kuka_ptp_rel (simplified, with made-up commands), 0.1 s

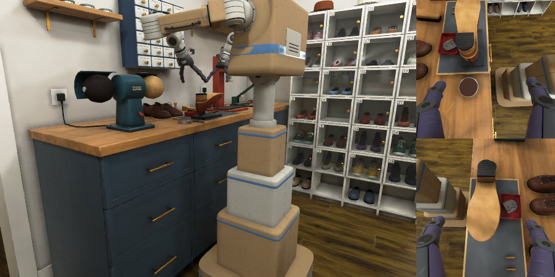R joints 94 51 -90 87 -71 28 133, 432 -250 1137, 1 55 -84, 100 -1 0, 126, tips 0 -75 146, 0 74 146. L joints 79 31 -70 106 -73 5 164, 373 61 1135, -1 -57 -82, -100 0 1, 126, tips 0 75 146, 0 -74 147. Torso joints 663. Base. Camera -494 1156 1135, 56 -80 -22, -82 -58 0

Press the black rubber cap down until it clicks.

END
